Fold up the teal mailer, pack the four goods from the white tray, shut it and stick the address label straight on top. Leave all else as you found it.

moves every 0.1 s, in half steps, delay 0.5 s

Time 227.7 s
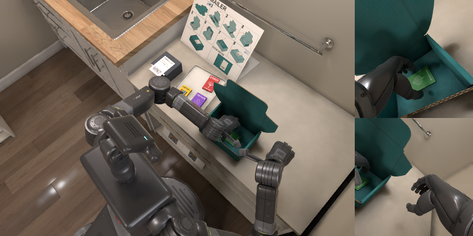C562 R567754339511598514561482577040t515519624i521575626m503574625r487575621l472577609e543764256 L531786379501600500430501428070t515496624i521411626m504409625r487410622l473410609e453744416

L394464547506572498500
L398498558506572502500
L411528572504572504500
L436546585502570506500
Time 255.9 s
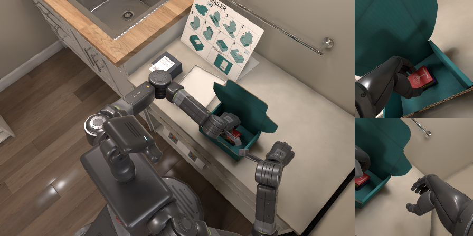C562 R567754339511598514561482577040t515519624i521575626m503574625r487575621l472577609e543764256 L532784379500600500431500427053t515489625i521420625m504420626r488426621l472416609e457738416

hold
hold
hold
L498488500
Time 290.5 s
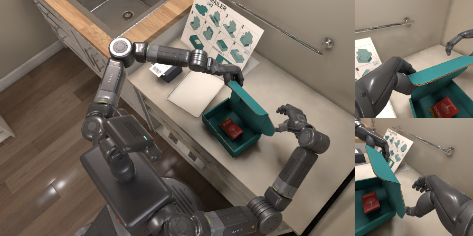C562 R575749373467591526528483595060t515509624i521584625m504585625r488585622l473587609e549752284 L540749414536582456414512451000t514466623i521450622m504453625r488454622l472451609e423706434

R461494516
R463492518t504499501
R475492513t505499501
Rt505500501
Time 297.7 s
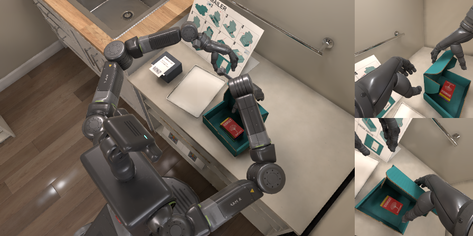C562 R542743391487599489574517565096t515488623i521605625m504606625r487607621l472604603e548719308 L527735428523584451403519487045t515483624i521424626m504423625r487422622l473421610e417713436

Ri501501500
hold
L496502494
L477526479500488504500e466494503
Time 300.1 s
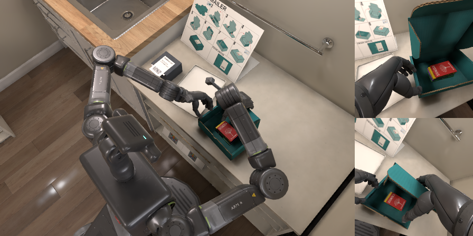C562 R532745384487599489574517565096t515488623i521606624m504606625r487607621l472604603e550720304 L505776400532586459426496433045t516483624i522424625m504423625r487422622l473421610e401719436

Ri499497501 Li498498501
Ri499495501
Ri500495501 Lt496499500i499498500
Ri500494502 Li499498500
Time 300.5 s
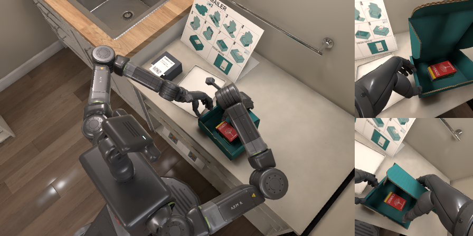C562 R533746384487599489574517565096t515488623i521605624m504606625r487607621l472604603e550720304 L505776401532586459426496433045t516484624i522424625m504423625r487422622l473421610e401718436

hold
R496498494i500494502 Li499498500
R485498485500498500500i500495501e506482490 Lt496499499
R475498479i500495501e507478486
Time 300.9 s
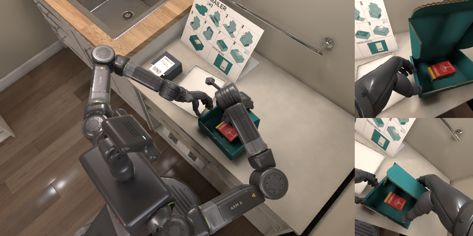C562 R532745384487599489574517565096t515488623i521603624m504606625r487607621l472604603e550720304 L505775401532586459426495433045t516484625i521424626m504423625r487422622l473421610e401718436

R473498475500496500500e507482488 Lt495498499
R471502475
R475510477502498498500 Li499497501
R475514479504500498500e504504490 Lt495498500
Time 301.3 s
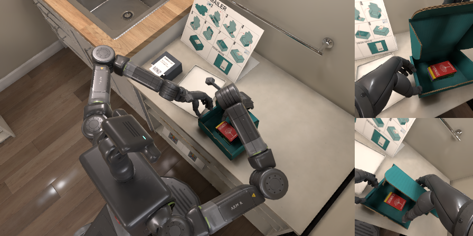C562 R532745384487599489574517565096t515488623i521599626m504606625r487607621l472604603e550719304 L505775401532586459426495433045t516484625i521424625m504423625r487422622l473421610e401718436

R477518479504500496500e505492486
R477524479506500494500e507490484 Li500497500
R481532481511500488500e507502484
R483538483515500485500i500496501 Lt495498500
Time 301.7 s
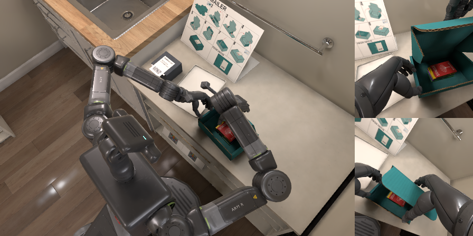C562 R528746380488599488573517567096t515488623i521599626m504606625r487607621l472604603e551717302 L505776400532586459426496433045t516484624i521423625m504423625r487422622l473421610e401719436

R483540483515500483500
R485532487511498488500
Lt494498500
R500506498502500498500
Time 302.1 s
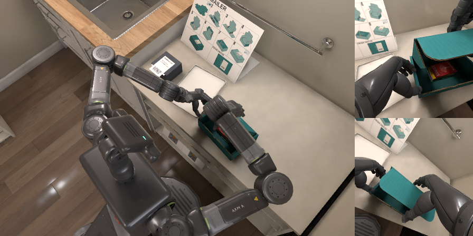C562 R523749377491599492573512567096t515488623i521598626m504606625r487607621l472604603e552717299 L505775400532586460426496433045t516483624i520423625m504423625r487422622l473421610e401719436

Ri500499500
hold
R500502498500500500500t500503501m500497500r500497500l500498501 Li500499501
R500504498504500496500t500508501i500503499m500491500r500491500l500494503 Lt493499500
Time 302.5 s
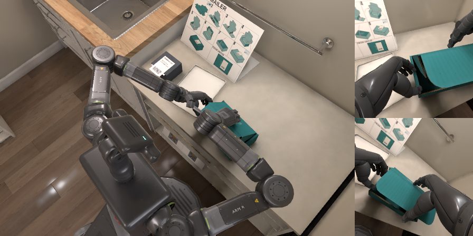C562 R520756374502600502573497568096t515488623i521596627m504606625r487607621l472604603e553720297 L505775400532586459426495433045t516483624i521423625m504423625r487422622l473421610e401719436

R502508498508500492500t500511501i500504499m500487500r500488500l500490505
R502512500512500490500t500512500m500488500r500488500l500489504
R502512500512500490500t500506500i500499500m500499500r500494500l499490502
R502510500510500490500t500505502i500495501m500498501r500499500l499502499 Li500498500
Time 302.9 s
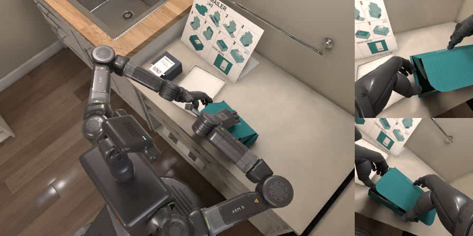C562 R520757374503600502574496568096t515488623i521596626m504606625r487607621l472604603e553720297 L505775400531586459426495433045t516483624i521423625m504423625r487422622l473421610e401718436

R504508502508500492500r500499500 Lt493499499
R504506504508500492500t500508500i500493500m500493500l500503500
R506506504508500492500t500508500i500494500m500494500
R506506504508500492500r500498500
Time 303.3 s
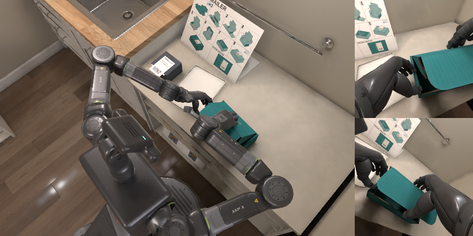C562 R520758374507600507573490567086t515498624i521601625m504596625r487594621l473592608e553721297 L505775400532586459426495433045t516483625i521423626m504423625r487422622l473421610e401718436

R506506504508500494500t500507501 Lt492499499
R506506504508500494500
R506506504506500494500t500509500i500494501m500494500r500498500l500499500
R506508504506500494500t500510500i500493501e498498502
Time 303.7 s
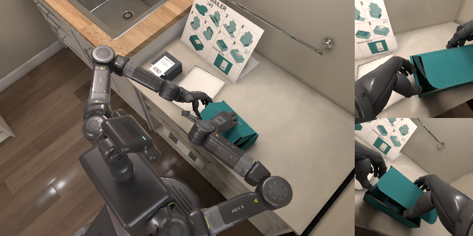C562 R521759375514598513572481566082t515500625i521597626m504596625r487593621l472593608e553723297 L505775400532586459426495433045t516483624i521423626m504423625r487422622l473421610e401719436

R504508504506500494500t501510500i500493501m500494500r500497500l500499500 Li500499500
R506508504506500494500t501511500i500492500m500493500r500497500
R506508504506500494500t501512500i500491500m500492500r500496500l500498501 Lt492499500
R504510502508500492500t501514499i500490500m500492500l500498501
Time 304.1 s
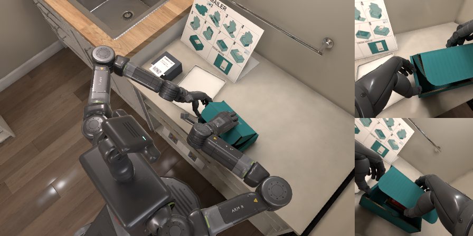C562 R522760376520596519571473565076t515503625i521595625m504594625r487591621l472591608e553724297 L505775400532586459426496433045t515483624i521423626m504423625r487422622l473421610e401719436

R500514500511500488500t501514499r500496500 Lt492500500
R498516498513500485500t501514500i500491501m501492500r500496500
R498516498515500485500t501513500i500490501r500495500
R498514498515500485500t501517498i500485500m500488499l500496500
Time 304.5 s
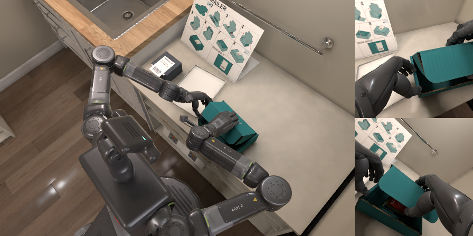C562 R522760376525594523569466564070t515507625i521592626m504591625r487589621l473590609e553723297 L505775400532586459426496433045t515483624i521423625m504423625r487422622l473421610e401719436

R498514498513500485500
R498510500508500492500t502518497i500485499m500488499r500495500l500497499
Rt502517498i500485499r500494500 Li500499500
hold
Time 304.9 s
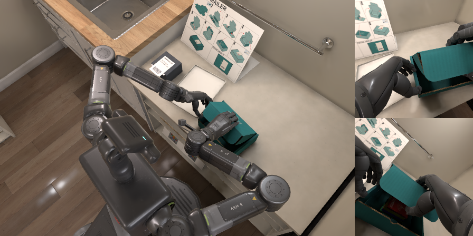C562 R523761377535588532565453560063t515512624i520590626m504589625r487587621l473588610e552726298 L505775400532586459426495433045t515483624i521423625m504423625r487422622l473421610e401718436

Rt502518497i500484499m501488499r501494500
R498504498t502520497
Re500496502 L498508500t492506500i501493500m500494500r500494500l500494500
Rt502522497i500483499m500487499r500494500 L498498500t492513499i501486500m500489500r500489500l500488499
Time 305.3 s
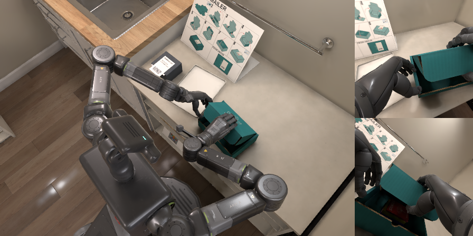C562 R523763377542582539560442555056t515516624i521588625m504587625r487585621l473583609e552728298 L505775400531586459426495433045t515483624i521423625m504423625r487422622l473421610e401718436

Rt502523496i500482499 L496488502t492520499i500480500m500486500r500487500l500488498
L494476502t494520498i500490500l500493498
Rt503524495i499481498m500486498r500493500 L490452506502506494500t504506500i499498500l500497499
Rt503525495i499480498 L480422511501516486500t507498501i500503500
Rt503526494r500493500 L481398513503524482500t506495501
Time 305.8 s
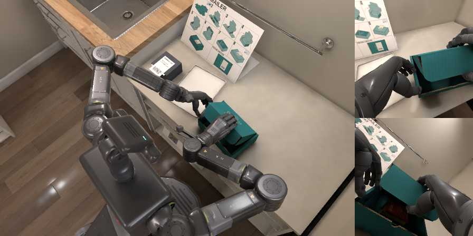C562 R523763377543581539560442555056t515516624i521587625m504586625r488585621l473583609e552728299 L505775400531586459426495433046t515483624i521422625m504422626r487421622l473419610e401718436

L492388508507528484500e458458490
Rt502527493i500479498m501486498r501492500 L521408487512530490500
L556448460516532495500
L564490447514526499500
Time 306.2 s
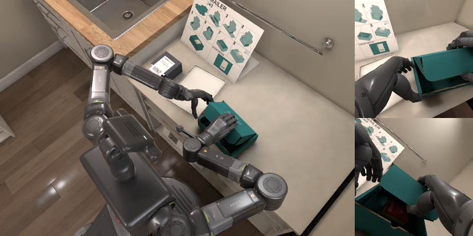C562 R523762377543581540560441555054t515517624i521587625m504586625r487585621l473583609e552727299 L504772401531586459425495433081t509503623i521406625m504408626r487408622l472407608e399717436

Rt500523495r500493499 L546516458
Rt500521496i500480499m500487499 L521528475
Rt499520496i500482499m500488499 L509532482
Rt499518497 L507524486
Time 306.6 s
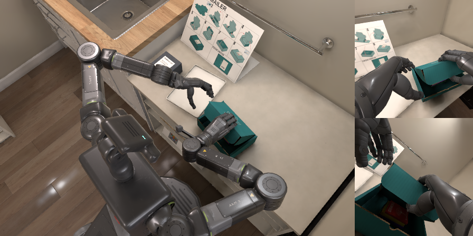C562 R523762377544581540559441555051t516520623i520587625m504585624r487584622l473583609e551727299 L504751402532585458414507450075t514498624i521408625m504408626r487408622l472406608e395709435

Rt499518497i500483499
Rt499518497 L502502496502500500500
Rt499520496
Rt499522496i500481499r501493500
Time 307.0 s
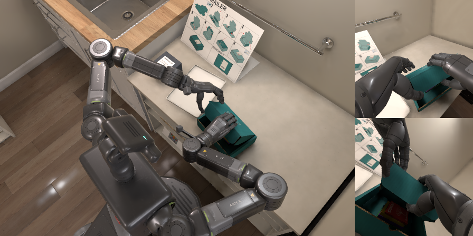C562 R523762377544580540559441555051t517520623i521586625m504585624r487583621l473583609e551727299 L512754395528587459410509458075t514498624i521408625m504408626r487408622l472406608e403709436

Rt500524495m501487499 Lt501498500i500503500m500503500r500502500l500502501
Ri500480498 L500498500498504500500t501492500i500508500m500508500r500507500l500507502
Rt499524494 L500496500494506500500t500488500i500512500m500512500r500511500l500511501e500490498
L500496502492508502500t500493500i500506500m500507500r500507500l500505500
